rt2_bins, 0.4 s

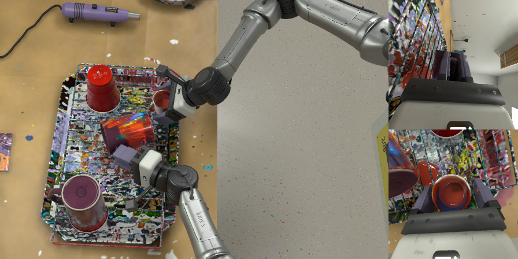R 584 -253 58, 67 -7 -74, -10 -100 0, 80. L 679 -74 111, 87 -47 -17, 7 -22 97, 16. Camera 585 433 1275, -6 -45 -89, -100 -2 8

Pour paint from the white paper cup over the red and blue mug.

0 128 128 128 128 128 128 37 128 128 128 128 128 128 254
